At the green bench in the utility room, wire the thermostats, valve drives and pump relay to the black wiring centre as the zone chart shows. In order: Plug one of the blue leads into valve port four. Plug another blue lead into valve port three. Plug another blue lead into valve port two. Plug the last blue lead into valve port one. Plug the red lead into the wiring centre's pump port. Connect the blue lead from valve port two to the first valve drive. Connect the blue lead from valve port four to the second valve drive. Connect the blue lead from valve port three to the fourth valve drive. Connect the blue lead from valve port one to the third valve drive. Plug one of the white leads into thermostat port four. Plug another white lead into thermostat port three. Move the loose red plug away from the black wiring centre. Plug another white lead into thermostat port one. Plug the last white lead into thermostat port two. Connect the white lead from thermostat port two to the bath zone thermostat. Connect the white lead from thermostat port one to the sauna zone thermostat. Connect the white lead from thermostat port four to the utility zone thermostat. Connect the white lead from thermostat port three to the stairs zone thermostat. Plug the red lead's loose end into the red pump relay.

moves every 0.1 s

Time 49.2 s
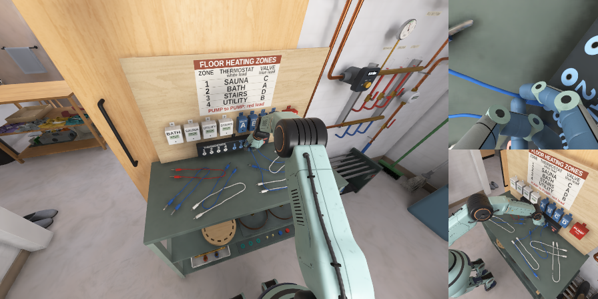C542 R541653429490593535474463589015t500528600i510497644m493497643e546556329

R497502509
R499502510
R500502511t500500501i492509499m508505498
R499501512i492511500m507507499
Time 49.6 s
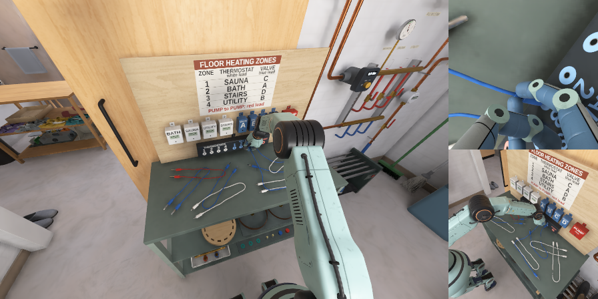C542 R541653431490593535474464589018t500528600i511492643m494492641e546559330

R499499512t500500502i492509500m507507499
R497499513t500500502
R495499513
R495500510
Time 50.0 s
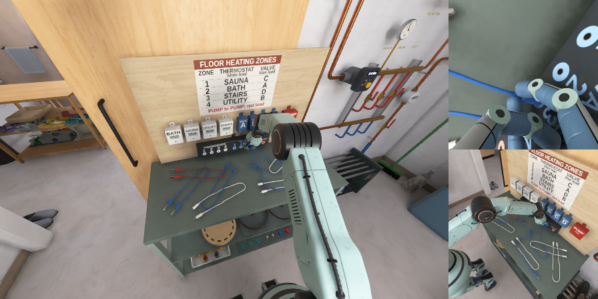C542 R540653433490593535474464590019t500528602i511492643m494492640e546561331

R495501509
R496502511
R496503512t500499498
R498503512
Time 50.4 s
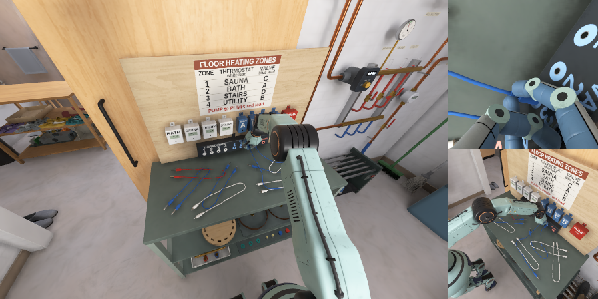C542 R540653435490593535474464590023t500528601i511488641m494488638e545563333

R499503510i494511501m506510501
R499502510i493512502
R498501509t500501501
hold
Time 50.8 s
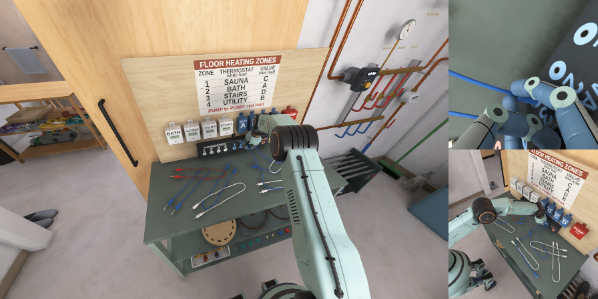C542 R540653435490593535474464590023t500527601i512487641m494487638e546563333

hold
R499501505t500500497
R500501500t500498498
R501501497t500498498
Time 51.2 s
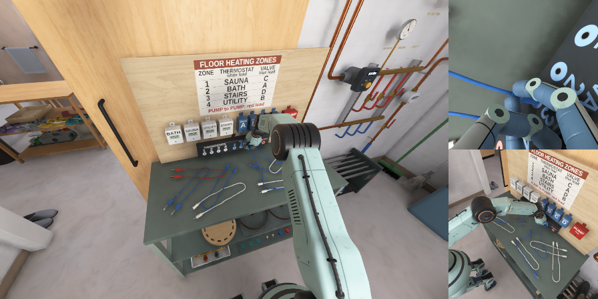C542 R540653433490593536474463589019t500527599i511491642m494491640e546562331

R502501495t500500499i492510501m507508500
R503501494t500501500i491506499m508505498
R503501492t500501501i490504497
hold
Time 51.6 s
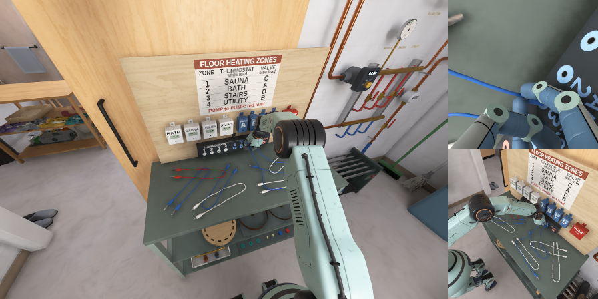C542 R541653430490593536474463589013t500527599i511499646m494499642e546558329

hold
hold
Rt500501502i507504500m493504500
Rt500500499
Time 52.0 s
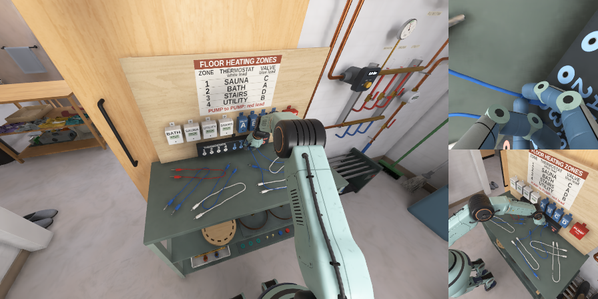C542 R541653430490593536474463589016t500528601i513501645m493501642e546557329

Ri507504500m493503500
Rt500500499i507505499m491505501
Ri507508500m489508503
Ri504507501m491508504
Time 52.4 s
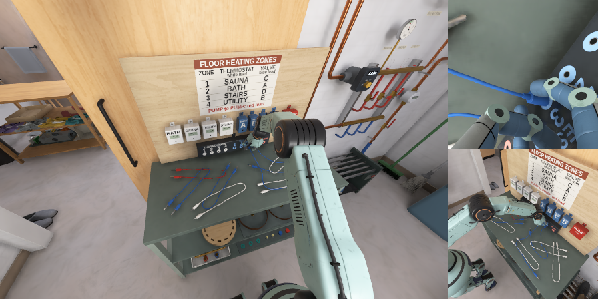C542 R541653430490593536474463589031t500528600i521508645m482508644e546557329

Rt500500501i502505502
Ri500503501m498503502
Rt500500502
Rt500501502
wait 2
R501493498
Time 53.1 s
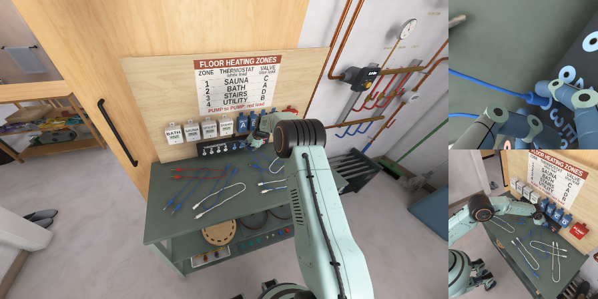C542 R541653430490593536474463589036t500529602i522512646m478512647e546557329

R502485495
R504480488500500501500
R506479480
R508482472
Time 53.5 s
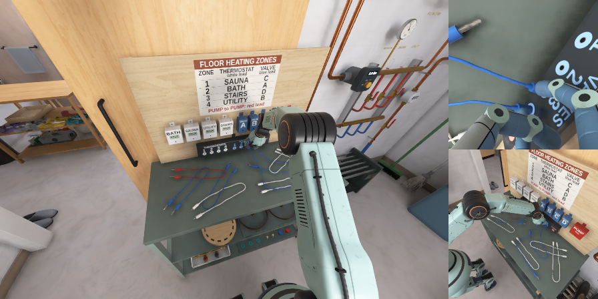C542 R543647426489593536475462589036t500529602i522512646m478512647e547549324

R510486466
R509490470
R506493479
R503497490
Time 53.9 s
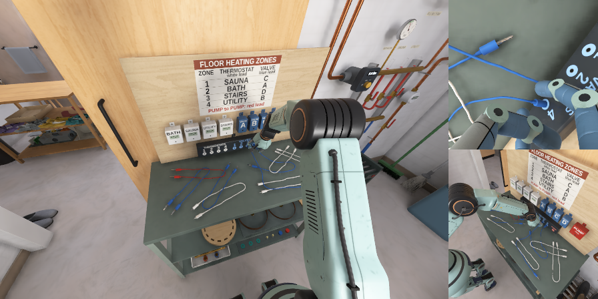C542 R546641413489593536475462589037t500529602i522512646m478512647e548538316

hold
hold
hold
R494501497500496500500t500489511i498499491m502499491
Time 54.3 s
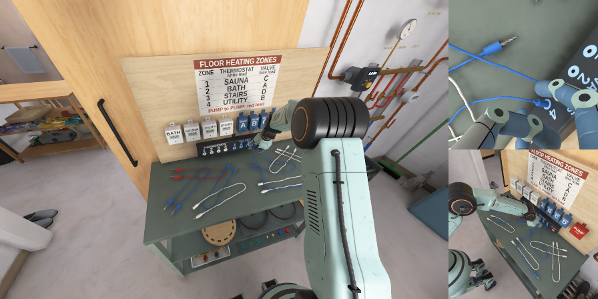C542 R547640412489593536475463589036t500529602i522512646m478512647e548537315

R487503494501491499500t500463527i498499487m502499487
R479504491502486500500t500455528i498499488m502499488
R472506487501481501500t500463517
R466507484501477501500t500479507
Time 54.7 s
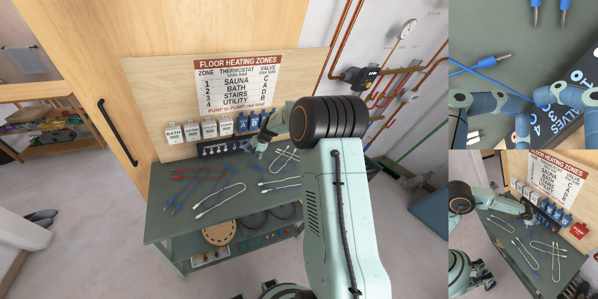C542 R540642409484592535461461583018t500492629i518511634m481510634e546536314

R461509483502474502500
R459513482502473502500t500497501
R462517484501474502500t500499500
R470524487501479502500
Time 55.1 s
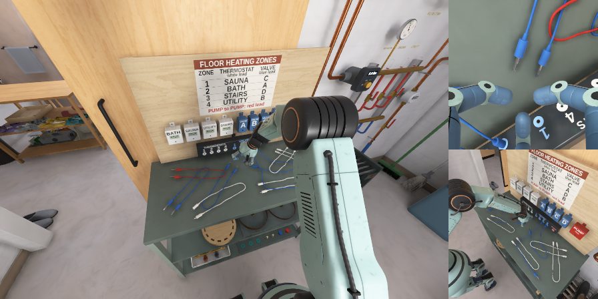C542 R522647401470591528433459562027t500478633i519511633m481511633e542538315

R479528491501486502500
R486526493500491502500
R492518496500494501500
R497509499
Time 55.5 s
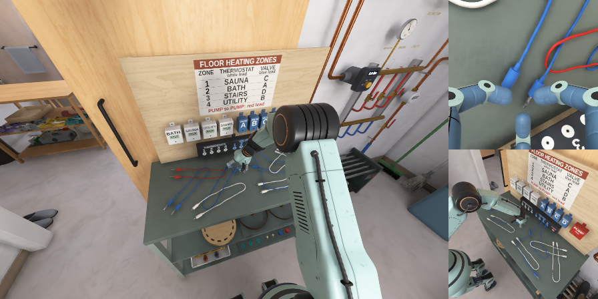C542 R513658397463590522423457546027t500478633i519511633m481511633e540543319

hold
hold
hold
Rt500508506
Rt500511503
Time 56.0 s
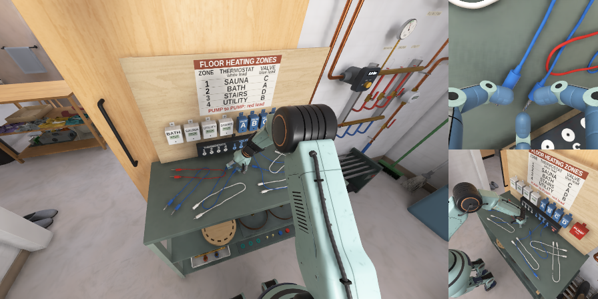C542 R513659397463590522423457546025t500482636i519511633m481511633e540544320

Rt500517494
Rt500520490
Rt500519488
Rt500517487
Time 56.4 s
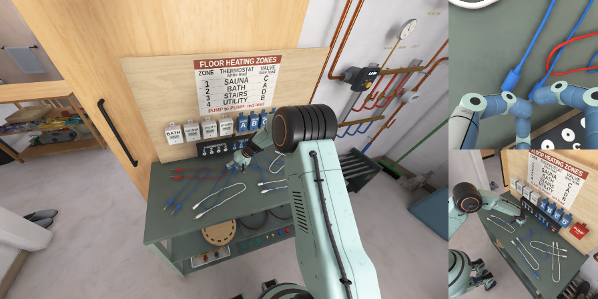C542 R513659397463590522423457546014t500502627i519511633m481511633e540544320

Rt500516485
Rt500515484
Rt500513485
Rt500511487
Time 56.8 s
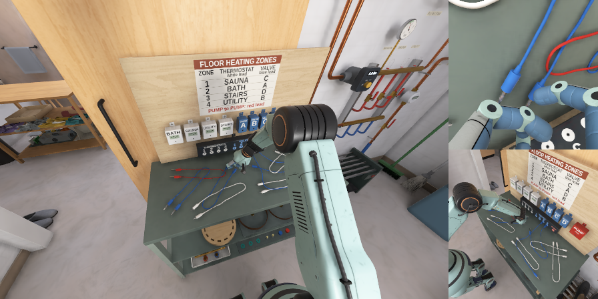C542 R513659397463590522423457546028t500523606i519511633m481511633e540544320

hold
hold
R497507499500499500500
R495514499t500501500
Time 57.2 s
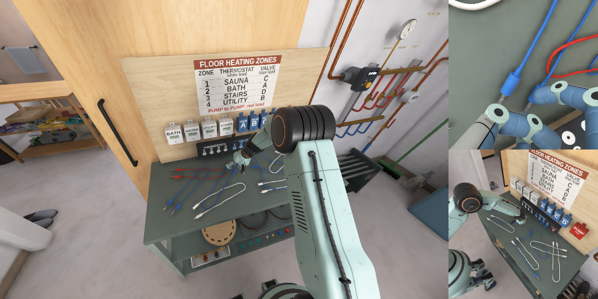C542 R512661397462590522422457545031t500528600i519511633m481511633e540544320

R495517500t500500501
R498515500t500500502
R502512498500501500500
R506509496500502500500
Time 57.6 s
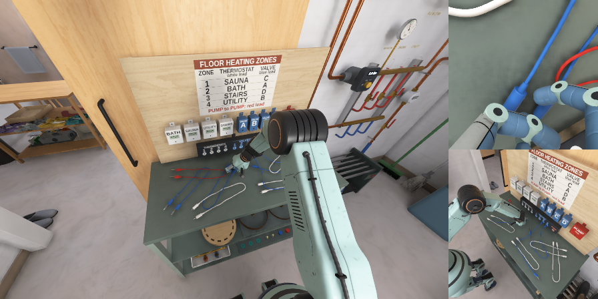C542 R512667396463590522423457546031t500528602i519511633m481511633e539548323

R510506493500504500500
R513502491500506500500
R514500490500507500500
R515499490500507500500
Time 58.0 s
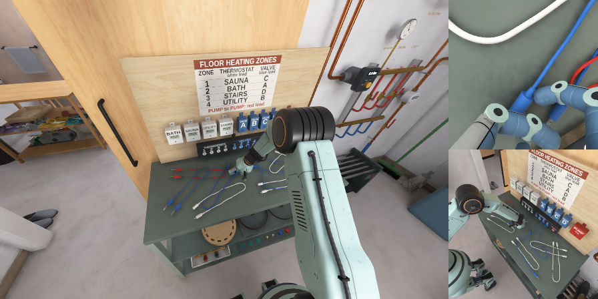C542 R518668393465590525427456553032t500528603i519511633m481511633e541546321

R515500490500506500500
R513499491500506500500
R507491496
R502483499500502500500
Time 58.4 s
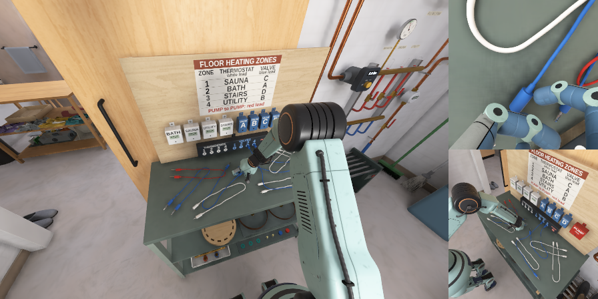C542 R522666390466590528431456557032t500528602i519511633m481511633e543542319

R501480499
R502482498
R502488499
hold
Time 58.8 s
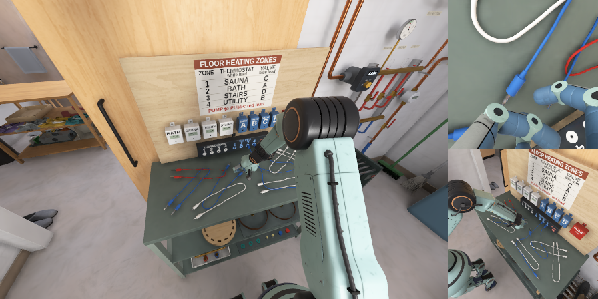C542 R523659390466590528431456558032t500528603i519511633m481511633e544537315

hold
hold
R496500502500507499500
R492500504500515499500
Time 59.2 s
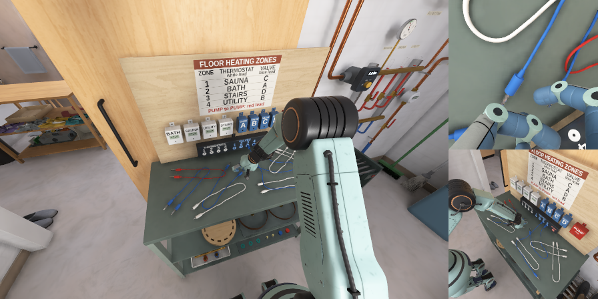C542 R522659390469590530436457563032t500528602i519511633m481511633e543537315

R488500506500522500500
R486501506500526500500
R488501505500524499500
R490501505500519499500
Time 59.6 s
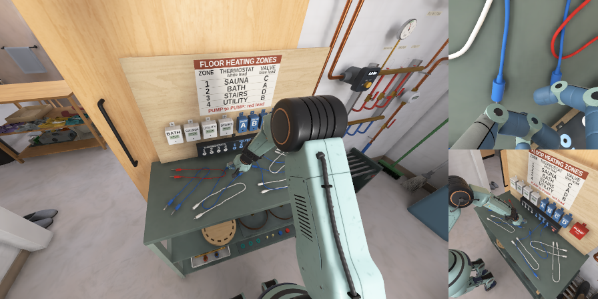C542 R517659393482590539460457581032t500528603i519511633m481511633e537536313

R491500505500517500500
R492500504501516500500
R491501504501516500500
R492501504500516500500
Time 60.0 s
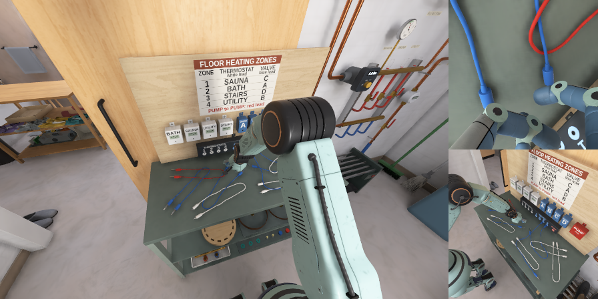C542 R513659395491590543480456588032t500528602i519511633m481511633e532537313

R492500505500516500500
R491500506500518500500
R489500507500522500500
R487500509501526499500
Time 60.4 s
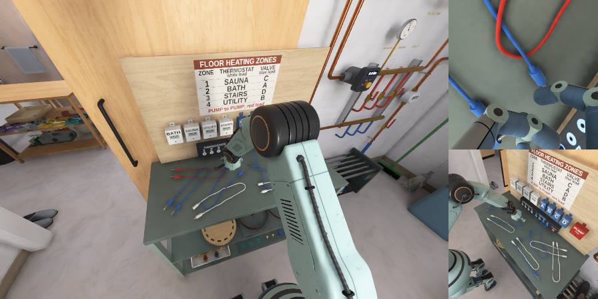C542 R509659398503590543507457590032t500528603i519511633m481511633e527540314

R485500510501529499500
R485500509500529500500
R488500507500524500500
R491500505501517500500
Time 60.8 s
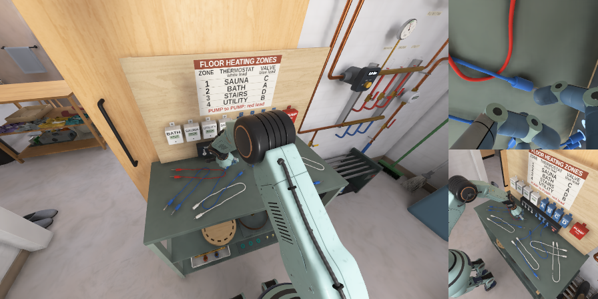C542 R504659401520590539540456581032t500528603i519511633m481511633e519546316

R495500502501508500500
hold
hold
hold
R501509503499501500500
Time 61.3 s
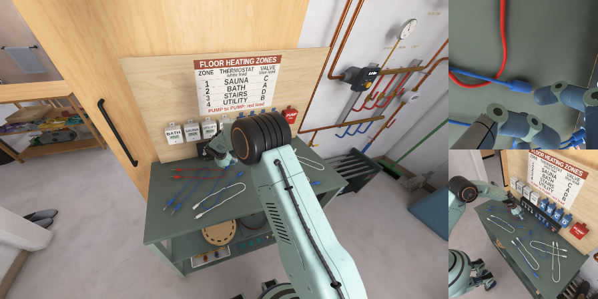C542 R503659401521590539543456579032t500528602i519511633m481511633e518547317

R502516504499502500500
R502518503
R501515501
R499512498
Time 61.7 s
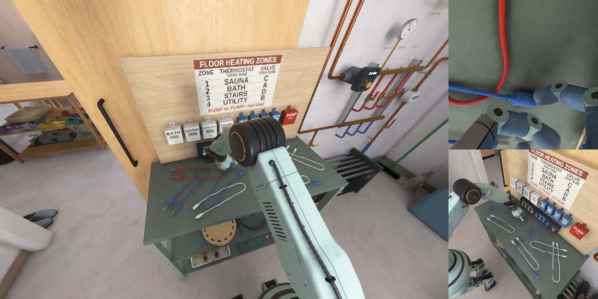C542 R504666402522590537545457578031t500528603i519511633m481511633e517552320

R497507495
R498504496
hold
hold
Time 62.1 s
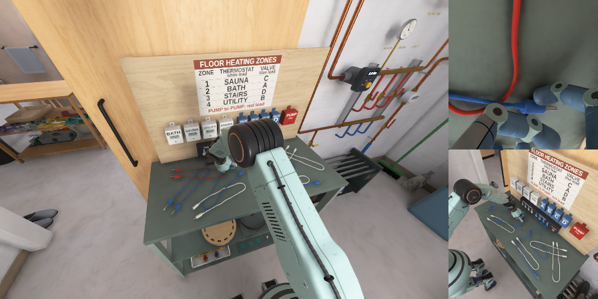C542 R503668401522590538544456578032t500528602i519511633m481511633e516553320

hold
Ri493496502m507496502
Ri492495499m509495499
Ri491495499
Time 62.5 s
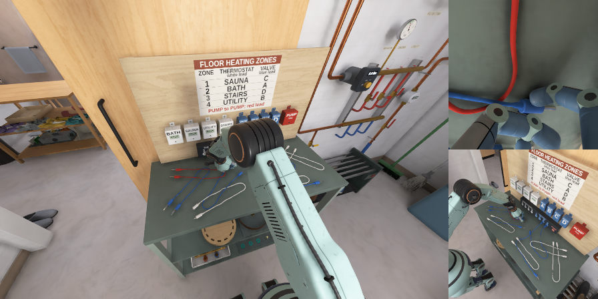C542 R503668401522590538545456578026t500528603i515509634m485509634e516553320

Ri490494496m510494496
Ri490495496m510494495
Rm511495494
Rt500500498
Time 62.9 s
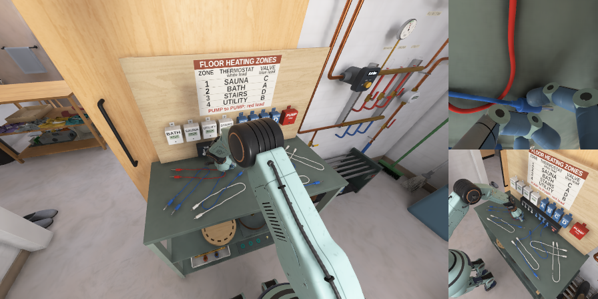C542 R503668402522590538545456578021t500528603i513506634m487505634e516553320

Rt500500497m510497494
hold
hold
R499497499
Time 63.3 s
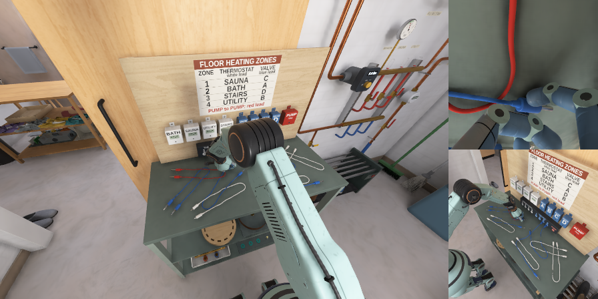C542 R503668401522590538545456578021t500528600i513505634m487505634e516553320

R499492499
R500486500
R500484501
R500485501
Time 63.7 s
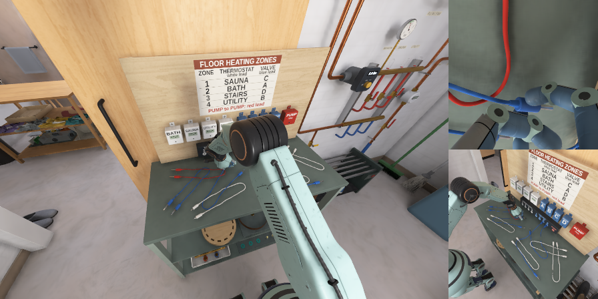C542 R503662401522590538544456578021t500528600i513504634m487504634e517550318

R500488500
R500492500
hold
hold
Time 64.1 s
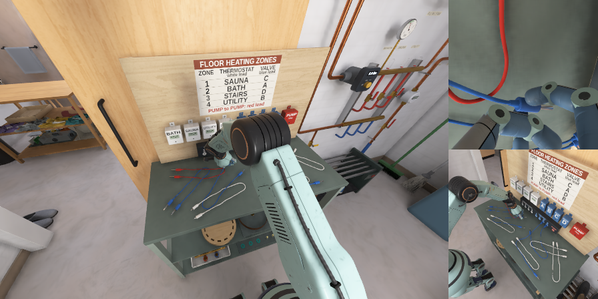C542 R503659401522590538544456578021t500528600i513504634m487504634e517548317

hold
hold
hold
R503492502500497500500
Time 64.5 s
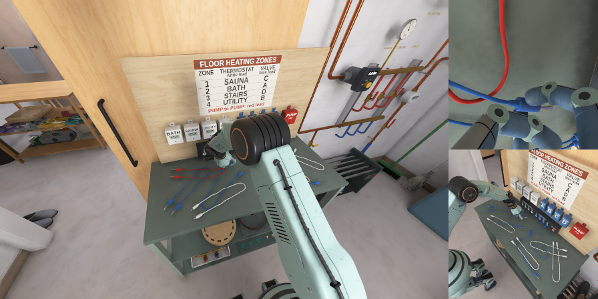C542 R503659401522590538544457579021t500528600i513504634m487504634e517548317

R508483505499494500500
R514474509499489500500
R519472513499483501500
R524477516498479501500
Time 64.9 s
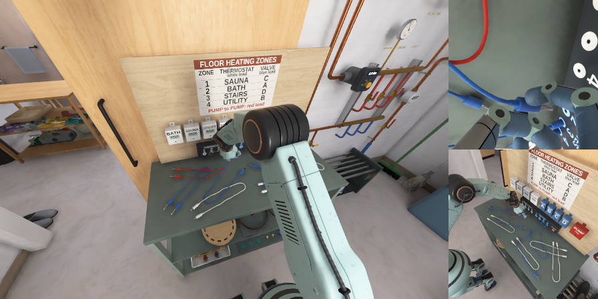C542 R508650405515591540531457585020t500528600i513504634m487504634e524542315

R527486518498477501500
R528492519498476501500
R528497519498476500500
R528501519497475500500
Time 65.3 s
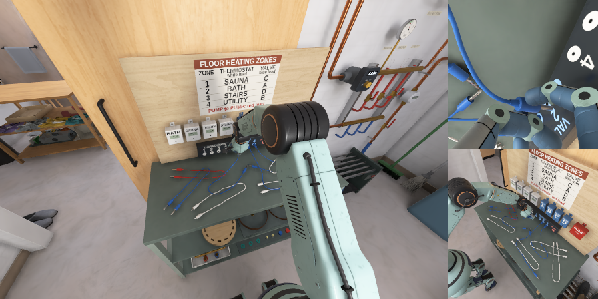C542 R520645413501592540500460592021t500528600i513504634m487504634e533541317

R527506519497476500500
R519514515499482500500
R511523510500489500500
R504524505500495500500
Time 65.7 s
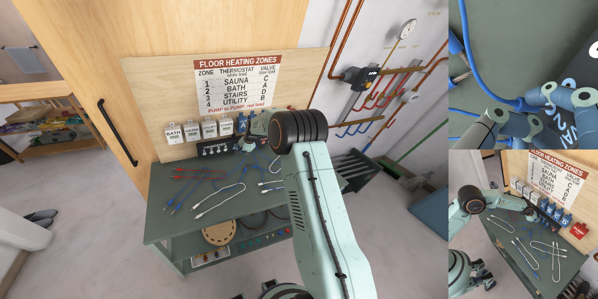C542 R529653420490593536475463590021t500528600i513504634m487504634e540548323

R500521503
R499512501
hold
hold
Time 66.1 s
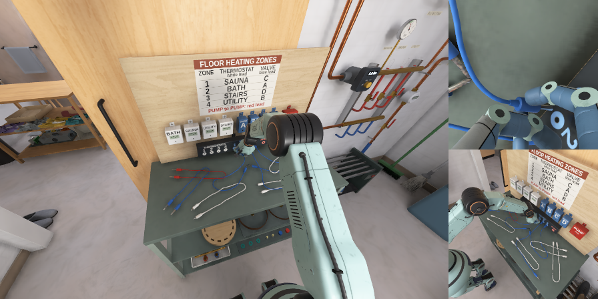C542 R528657420490593536474463589021t500528600i513504634m487504634e540551325

R500500500
hold
hold
hold
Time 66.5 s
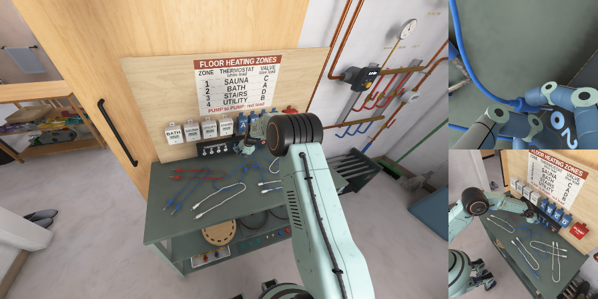C542 R528657420490593536475463589021t500528600i513504634m487504634e540551325

hold
hold
hold
R502499503501499501500
R504497506502499501500
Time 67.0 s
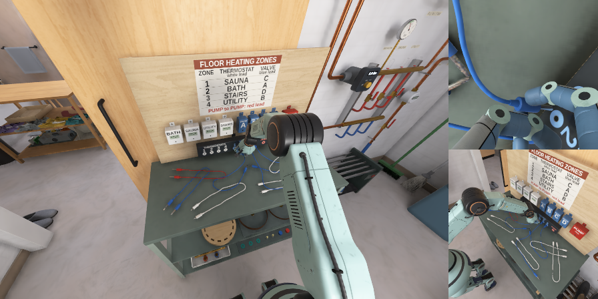C542 R529657421489592536474462589021t500528600i513504634m487504634e540552325

R505497507503499501500
R505497506503498501500
R504498506
R502499507
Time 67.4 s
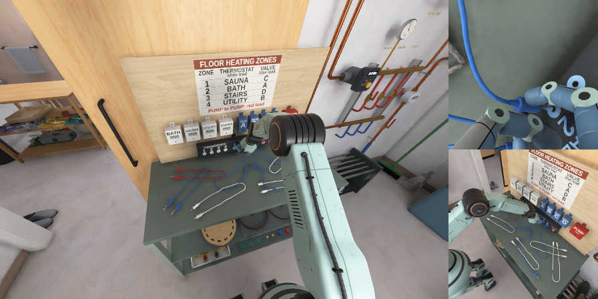C542 R531656424488591539473459587021t500528600i513504634m487504634e542552326

R499500506501500500500
R498500506
R498500505
R498501504
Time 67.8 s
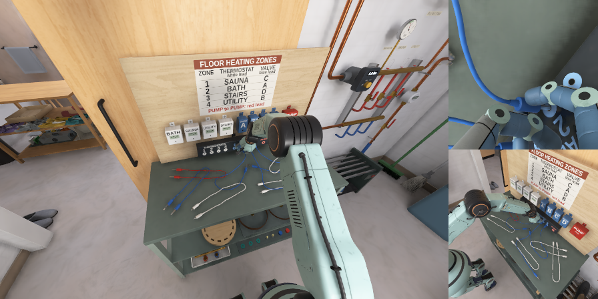C542 R530656426488591540473458587020t500528600i513504634m487504634e541554327

R498501504
R499501505
R500500505
R501499506
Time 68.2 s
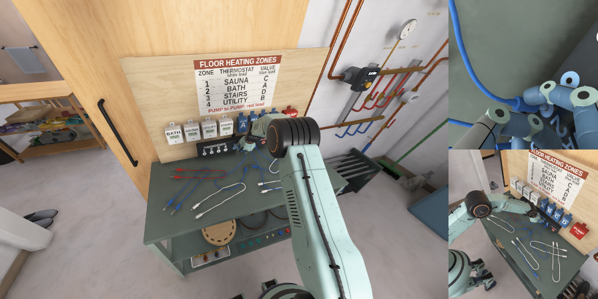C542 R530656428488591540473458587020t500528600i513501633m487501633e541555328

R499498506
R498499506
R497500506
R497501506
